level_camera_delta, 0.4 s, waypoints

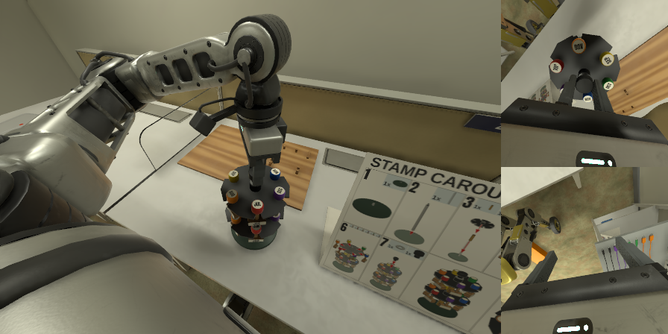R 496 200 -365, 0 100 0, 85 0 -52, 110. L 11 248 235, 0 100 0, -20 0 98, 31. Base. Head 31 45. Camera 482, 0 70 71, 100 0 0

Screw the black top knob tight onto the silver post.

R500500500 L501500500500499500515 E499500
